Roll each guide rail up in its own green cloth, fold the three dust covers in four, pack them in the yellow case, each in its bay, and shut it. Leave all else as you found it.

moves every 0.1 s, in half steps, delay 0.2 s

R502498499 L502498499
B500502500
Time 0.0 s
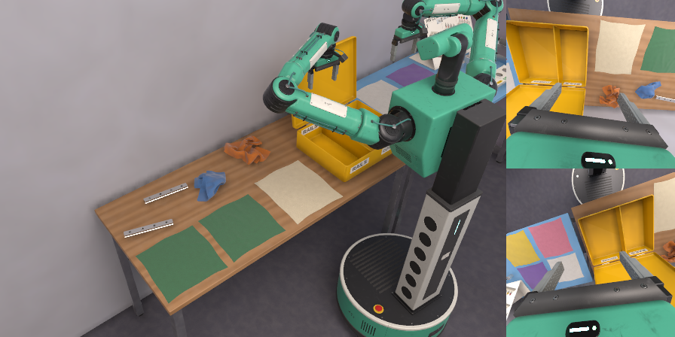C542 R663758710499600499414499448110e751718738 L572766669500600499414499448110e526726591

B499506501
B498511501
B497517501
B496523502
R498498494 B495530503
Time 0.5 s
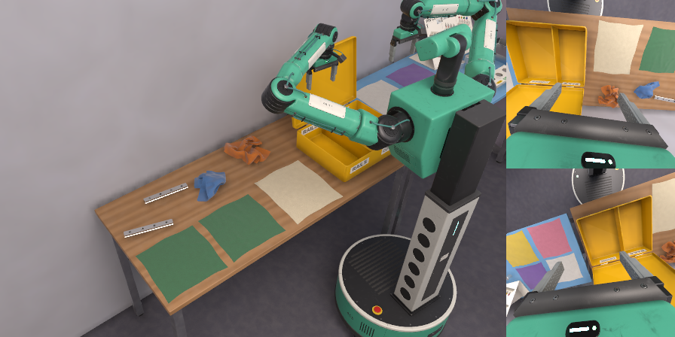C542 R659758707499600499415499448110e747718735 L568766665500600499414499448110e523726587

L498500494 B495535503
B494539503
B493544504
B492548505
B491552505
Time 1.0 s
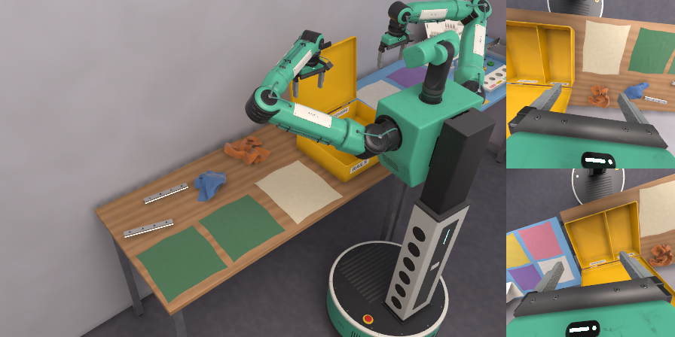C542 R642758694499600499415499447110e729718722 L552766652500600499415499447110e507726572

B490556505
B490559506
B490564506
B490565506
B489568506
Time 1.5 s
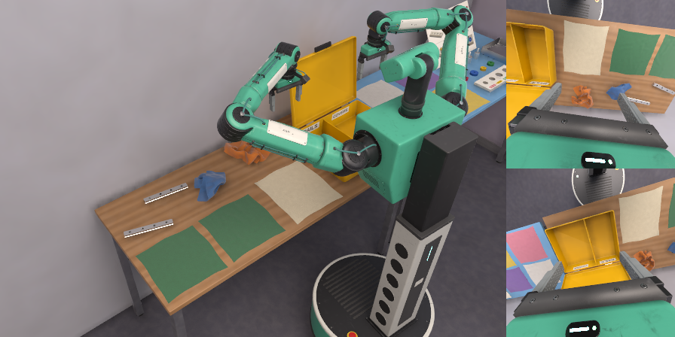C542 R613758669499600499416499445110e702718702 L524766625500600499416499445110e483726547

B488569506
B488570506
B488571507
B488572507
B488571507
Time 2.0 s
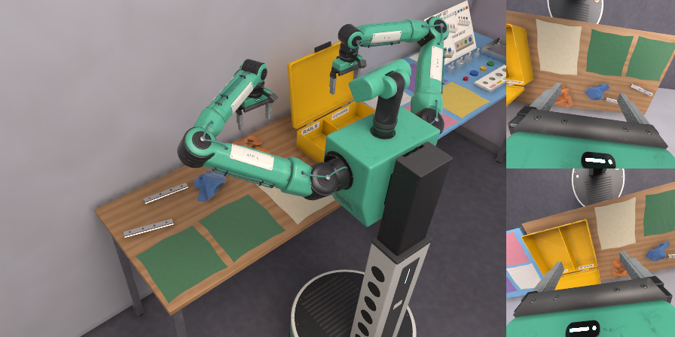C542 R585758645500600499418499443110e671718677 L497766598500600499418499443110e455726517

B489569506
B489569506
B489568506
B489565506
B489562506
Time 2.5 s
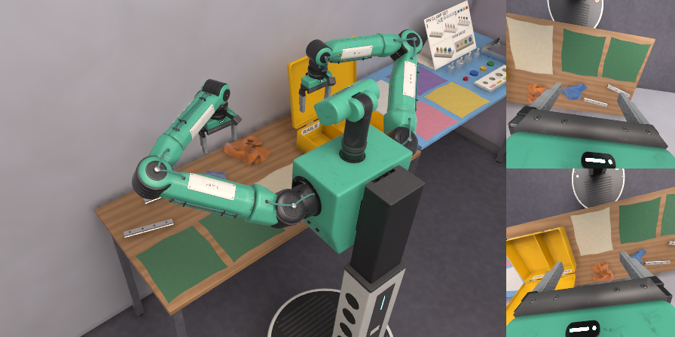C542 R554758617500600499419499441110e639718651 L467766568500600499419500441110e428726486

B490558505
B491555505
B492553505
B492548505
B493542504
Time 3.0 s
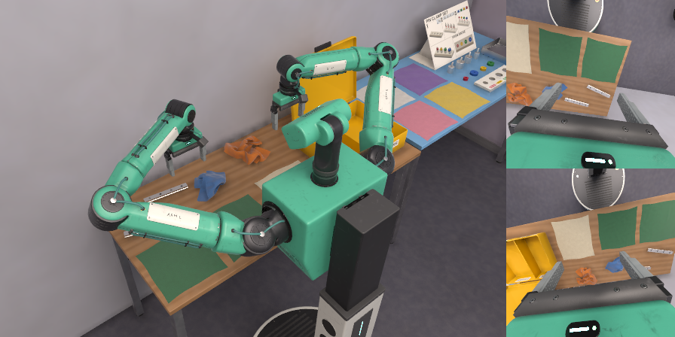C542 R529758593500600499420499440110e613718629 L443766542500600499420499440110e405726459

B494538503
B495533503
B495528503
B496522502
B498516501
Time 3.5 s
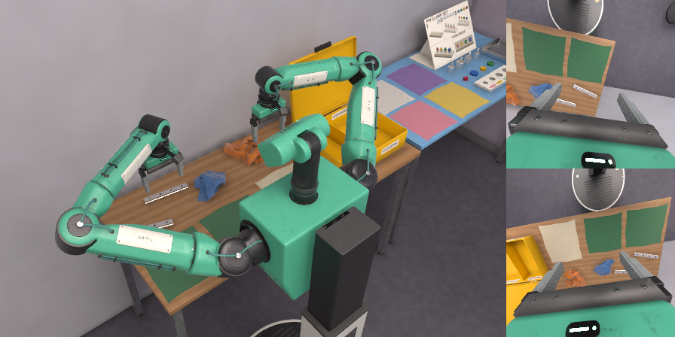C542 R513758577500600499421499438110e597718615 L428766526500600499421500439110e392726442

B499510501
B499504501
hold
hold
hold
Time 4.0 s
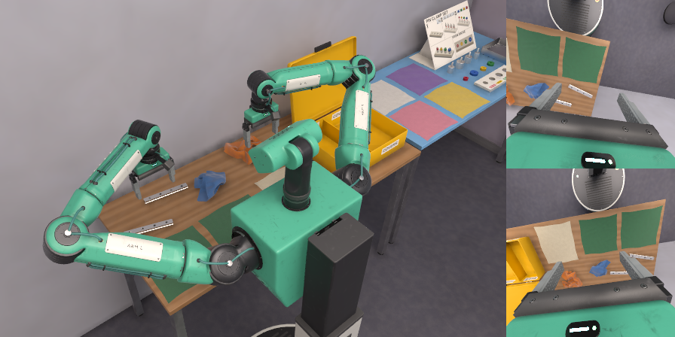C542 R510758574500600499421499438110e594718611 L425766522500600499421500438110e389726438

hold
hold
B505505499
B515515498
B526525496
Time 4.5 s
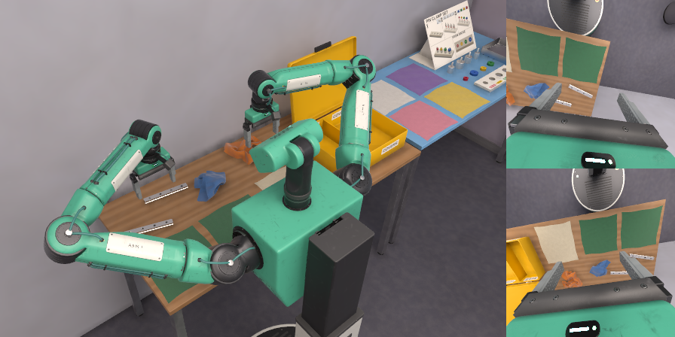C542 R510758574499600499421499438110e592718612 L424766522500600499421499438110e388726438

B532531495
B531531495
B525525496
B515515498
hold
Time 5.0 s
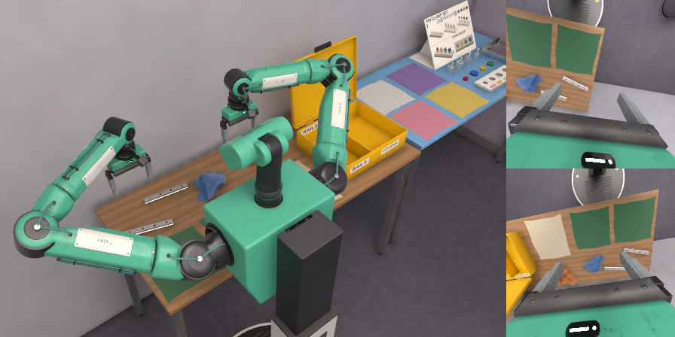C542 R487759578500600499420500440110e574718613 L401767527501600499420500440110e366726444

hold
hold
hold
hold
hold
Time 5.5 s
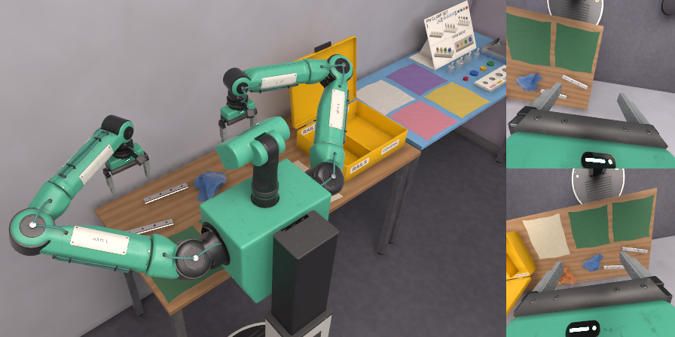C542 R489758577499600499420499440110e572718614 L403766527500600499420499440110e365726444

hold
hold
hold
hold
R500504500 L500504500
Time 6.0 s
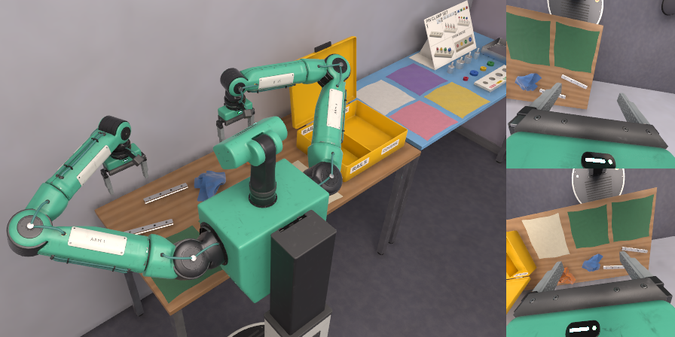C542 R488758577500600499420499440110e572718614 L402766527500600499420499440110e364726444

R502516499e498518501 L502516499e500518503
R503532497e497536500 L503532497e500536503
R502544499e497546503 L502544499e500546503
R502550499e497548503 L502550499e497546503
R502546499e497546503 L502546499e498544501
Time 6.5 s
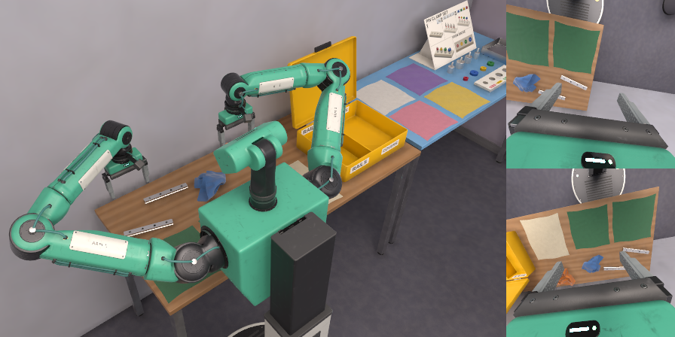C542 R488765577500600499420499440110e572725614 L402773527500600499420499440110e364732444

R502542499e498544501 L502540499e500542503
R503534497e497540500 L503532497e500540503
R503518497e499530498 L503518497e501528504
hold
hold
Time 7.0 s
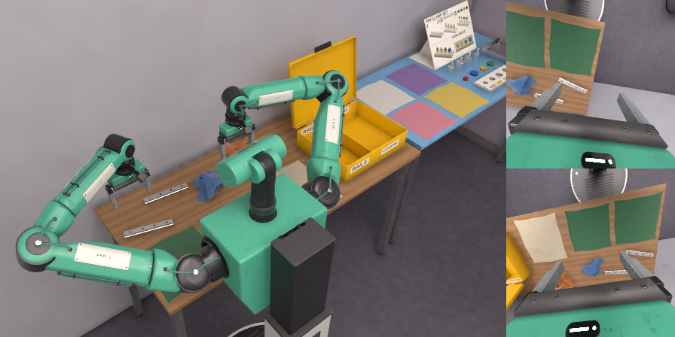C542 R488776577500600499420499440110e572736614 L402784527500600499420499440110e364743444

hold
hold
hold
R502500499
R500502494497502500500
R497502484491504502500
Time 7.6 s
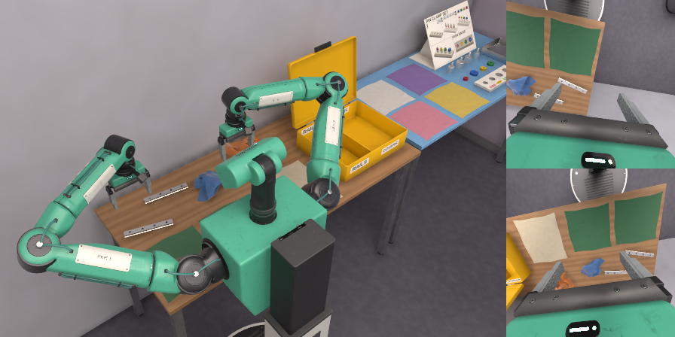C542 R488776577500600499420499440110e572736614 L402784527500600499420499440110e364743444

R492504475484506503500e498502501
R488506468480510504500e497500500
R483504459474514504500e494504502
R478502450467518505500e493506504
R473500442460522503500e494506505
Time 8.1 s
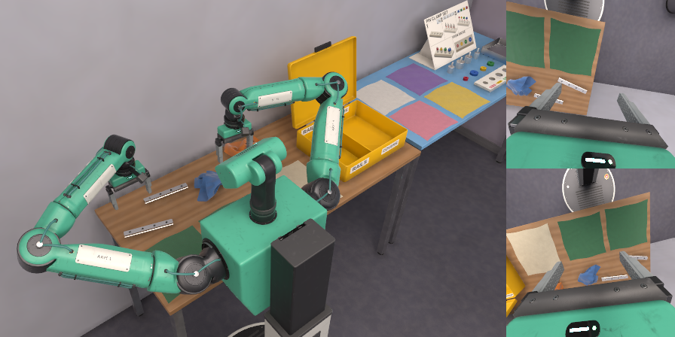C542 R485777570496599483416488447110e571736614 L402784527500600499420500440110e364743444

R469494437454528503500e493506504
R462484435449534502500e494508505
R454474436445538501500e494510505
R447466443441544496500e492510507
R438456451434550492500e492512507
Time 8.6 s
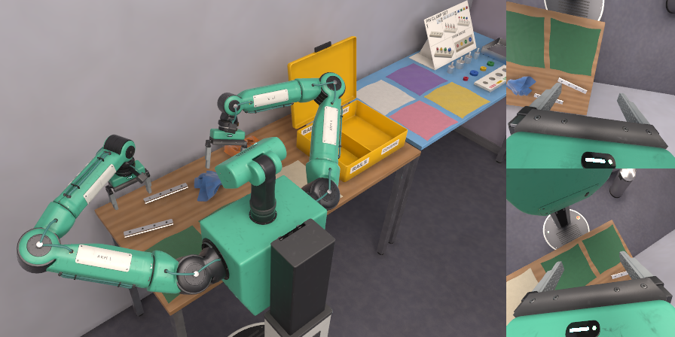C542 R474774554484582445406470483110e570737615 L402784527500600499420499440110e364743444

R429448464428556488500e492512507
R419444484427562484500e494514508
R410444507422566478500e491514508
R403450532420570472500e491514508
R400460559418574468500e492516509
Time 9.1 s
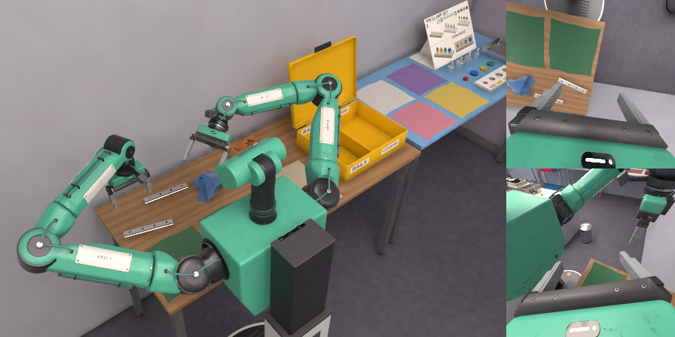C542 R453761547454539420413496549110e568739616 L402784527500600499420500440110e364743444

R402478586417578464500e492516509
R407500609416580459500e491514508
R419516622419578459500e485516508
R427526629422578462500e482518510
R440530625427574466500
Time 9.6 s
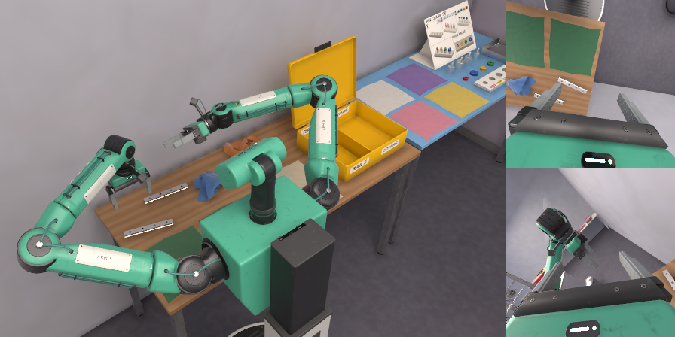C542 R425758576410510459480575563110e565742618 L402784527500600499420499440110e364743444

R451534623428572467500
R463538615433572469500e465526512
R476548606437570468500e461524510
R493562594438566466500e463522509
R508572576440562465500e464520508
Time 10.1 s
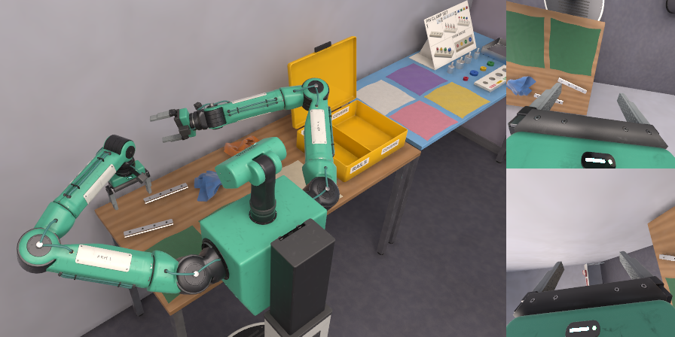C542 R414768605404528506528596505110e557747620 L402784527500600499420499440110e364743444

R522576558444560464500e463520506
R532578539447556464500e464520505
R540574521451550463500e466520504
R545570508454546460500e466518504
R550568499457542460500e467516502
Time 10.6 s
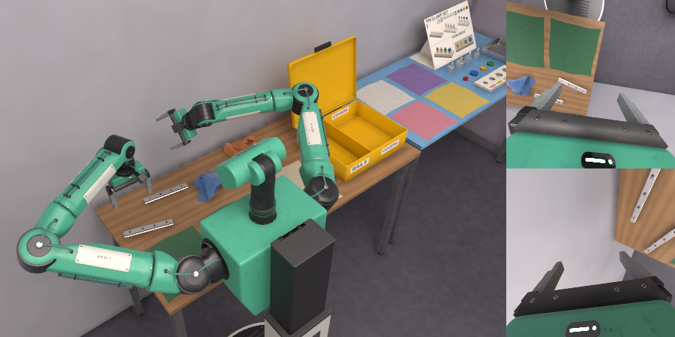C542 R419790620431568527542567438110e549752622 L402784527500600499420500440110e364743444

R553562493463538461500e467520502
R552556489468532461500
R550550488471526461500
R548542487475524463500
R543534489479520468500e473516500
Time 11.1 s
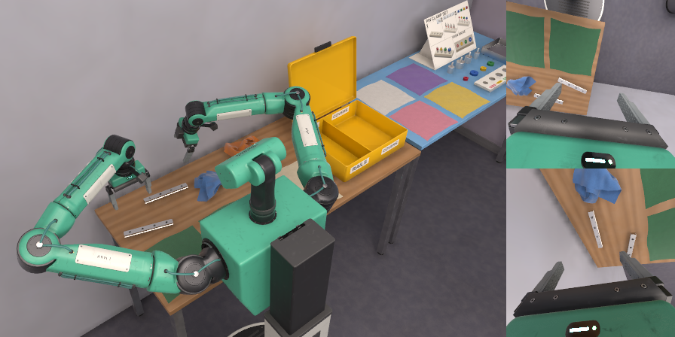C542 R434808618474596513531521407110e541756622 L402784527500600499420500440110e364743444

R538526488483516472500e477520501
R532520488486512475500e480510499
R526514490488508481500e483508499
R519506494492506488500
R510502496496504493500
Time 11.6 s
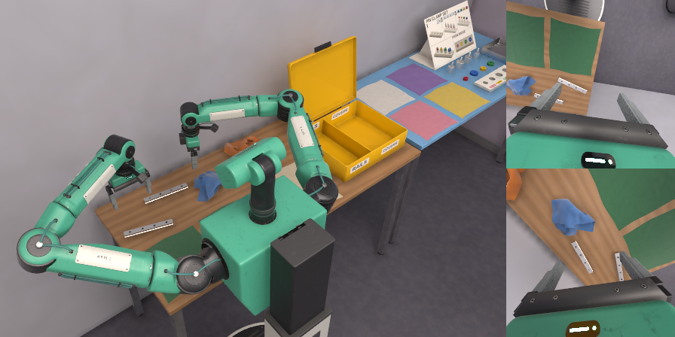C542 R442814615497600502522502403110e537759622 L402784527500600499420500440110e364743444

R506500498
hold
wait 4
R504496499
hold
hold
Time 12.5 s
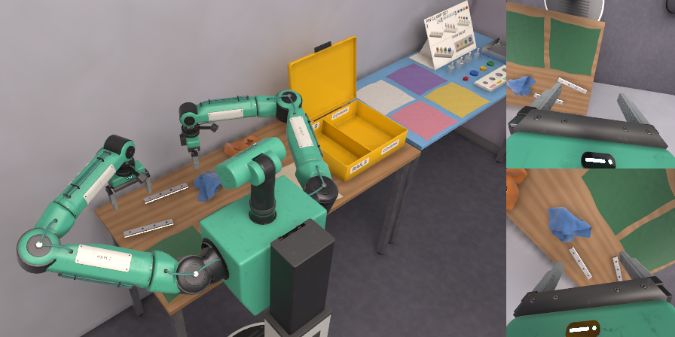C542 R443815615500600500521500402110e536759622 L402784527500600499420500440110e364743444

hold
R489500502500498500497 L500506518500514500497
R476500506500496500500 L498512537500528500494
R473502508500496500497 L496518544500532500500
R474504510500494500494 L496520541501532502497
R474504507500494500500 L499520538501532502500
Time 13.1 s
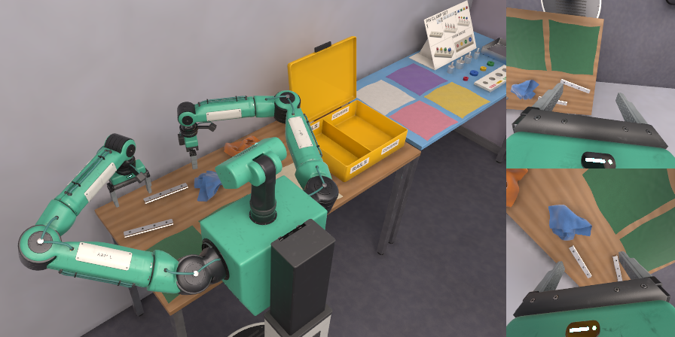C542 R440815616500600500523500403104e532760621 L401786532500600498413500451104e364744450

R476504506501496502497 L498520537501530502497
R476506506501496502500 L496524535500530500500e499508535
R477510507500494500497 L496526535500532500497e499508535
R477510507500494500500 L498528537503532500500e498514534
R476510506501494502500 L498530534503532500500
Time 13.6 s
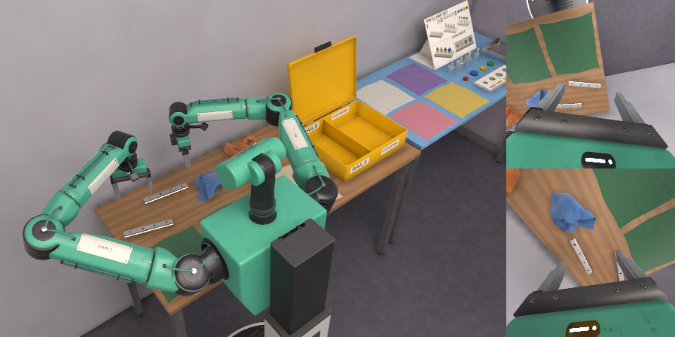C542 R432817618500600500528500404095e524762620 L399793543500600498402500480095e363746460

R477512504 L498530531500532500500
R480512504500496500495 L498530531501532502495
R481514506500494500500 L498532531501530502500
R480516504500494500497 L498536528500530500497
R480516504500496500500 L498538528500532500500
